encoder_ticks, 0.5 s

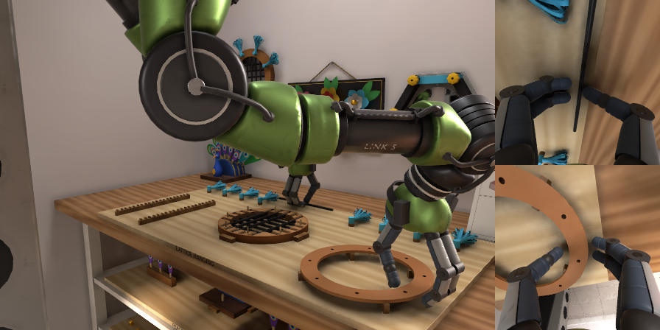R joints 34 -8 94 37 -102 69, 364 -333 776, 0 0 -100, -17 -98 0, 43, tips 0 -31 145, 12 30 146, -12 30 146. L joints -12 33 33 -15 -27 -158, 682 103 752, 2 0 -100, 100 -3 2, 15, tips 0 16 129, 12 -16 130, -12 -16 131. Torso joints 694. Base. Camera -182 -543 1048, 70 70 -17, 70 -71 -2
2433,1959,3118,2469,886,2833,43,0,-31,145,12,30,146,-12,30,146,1908,2428,2426,1872,1746,252,15,0,16,129,12,-16,130,-12,-16,131,694,0,0,2048

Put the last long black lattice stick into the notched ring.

2433,1959,3119,2469,885,2833,44,0,-31,145,12,29,146,-12,30,146,1906,2432,2417,1869,1749,256,5,0,11,130,12,-9,130,-12,-9,131,694,0,0,2048
